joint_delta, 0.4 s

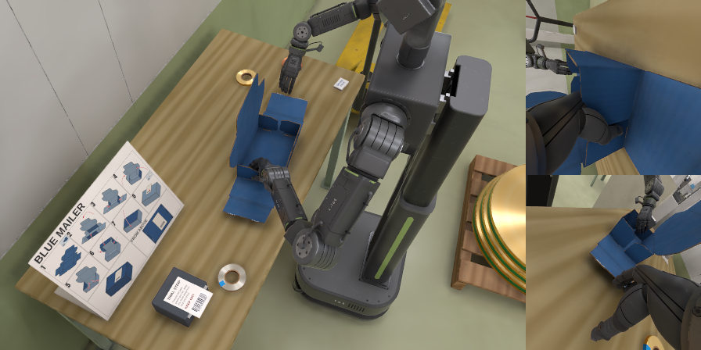R joints 34 66 -62 91 103 -53 -85, 419 -311 45, 9 -7 -99, 1 100 -7, 75, tips 13 -4 104, 18 83 105, 4 83 106, -10 83 102, -23 82 89. L joints 14 50 -57 114 28 -32 -50, 414 129 26, 66 7 -74, 7 98 16, 0, tips 13 -34 104, 18 -45 106, 4 -42 105, -10 -40 102, -24 -40 91. Torso joints 809. Base. Camera 114 932 1328, 18 -52 -83, -94 -33 1

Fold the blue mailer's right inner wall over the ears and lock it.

R481476501470509513472499t500500500i500499500m500500500r500500500l500502499 L492498503495484507501501t501475487i498518491m500506497r500502499l500499500 B500500500
